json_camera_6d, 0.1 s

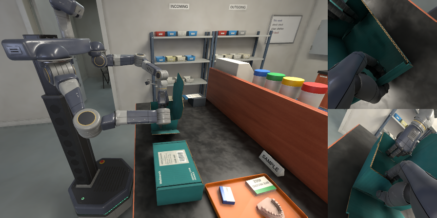R -21 101 886, 0 71 70, -3 -70 71, 0, tips 14 42 124, 23 54 125, 6 56 126, -10 43 56, -22 42 51. L -23 -10 1081, -1 61 79, -6 -79 61, 6, tips 16 -37 122, 23 -58 123, 6 -58 122, -10 -41 62, -21 -39 55. Base. Camera 1337, -2 -90 -44
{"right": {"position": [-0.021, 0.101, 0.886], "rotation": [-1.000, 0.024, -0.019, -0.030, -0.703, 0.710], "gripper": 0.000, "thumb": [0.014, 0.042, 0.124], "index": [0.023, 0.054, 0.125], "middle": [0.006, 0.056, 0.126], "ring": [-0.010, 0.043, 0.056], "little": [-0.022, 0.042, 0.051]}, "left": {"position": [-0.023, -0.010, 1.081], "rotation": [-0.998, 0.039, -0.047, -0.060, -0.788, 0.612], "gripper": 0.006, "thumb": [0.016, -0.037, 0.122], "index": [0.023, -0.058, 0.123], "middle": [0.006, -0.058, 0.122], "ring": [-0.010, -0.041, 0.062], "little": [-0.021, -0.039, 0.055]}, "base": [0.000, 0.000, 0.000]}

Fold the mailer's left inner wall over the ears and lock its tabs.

{"right": {"position": [-0.021, 0.102, 0.886], "rotation": [-1.000, 0.024, -0.019, -0.030, -0.703, 0.710], "gripper": 0.000, "thumb": [0.017, 0.053, 0.120], "index": [0.022, 0.047, 0.123], "middle": [0.005, 0.047, 0.122], "ring": [-0.011, 0.043, 0.056], "little": [-0.022, 0.042, 0.051]}, "left": {"position": [-0.023, -0.012, 1.083], "rotation": [-0.998, 0.042, -0.050, -0.064, -0.787, 0.614], "gripper": 0.000, "thumb": [0.018, -0.062, 0.111], "index": [0.021, -0.047, 0.120], "middle": [0.005, -0.048, 0.118], "ring": [-0.010, -0.041, 0.059], "little": [-0.021, -0.039, 0.053]}, "base": [0.000, 0.000, 0.000]}
